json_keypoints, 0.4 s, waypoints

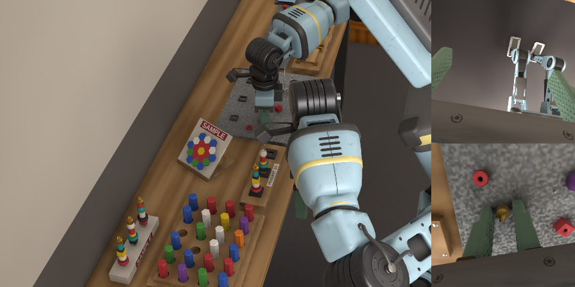R 561 -169 843, 0 1 -100, 23 -97 -1, 22. L 355 293 1093, 0 0 -100, 0 -100 0, 110. Base. Camera 187 1230 2040, 26 -71 -66, -95 -30 -5
{"right": {"points": [561.2, -169.9, 962.6, 556.0, -148.8, 842.7, 565.6, -189.8, 842.5]}, "left": {"points": [355.5, 293.6, 1212.9, 355.5, 228.4, 1093.0, 355.3, 358.4, 1092.8]}, "base": [0.0, 0.0, 0.000]}

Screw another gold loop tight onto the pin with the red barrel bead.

{"right": {"points": [561.1, -170.0, 962.6, 558.5, -159.5, 842.6, 563.1, -179.1, 842.5]}, "base": [-0.2, 0.1, 0.000]}
